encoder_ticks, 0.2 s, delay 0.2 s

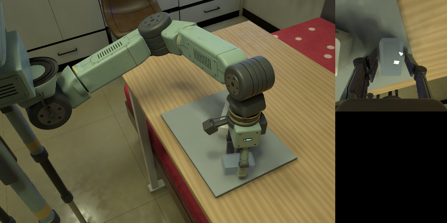R joints -7 105 80 94 74 99 112, 613 -346 43, 0 0 -100, -36 -93 0, 56. Torso joints 589. Base. Camera 324 -695 627, 24 69 -68, 91 -41 -9
1968,3241,2959,3115,2895,3170,3320,56,589,0,0,2048

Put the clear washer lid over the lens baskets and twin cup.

1968,3241,2959,3115,2895,3170,3320,35,589,0,0,2048
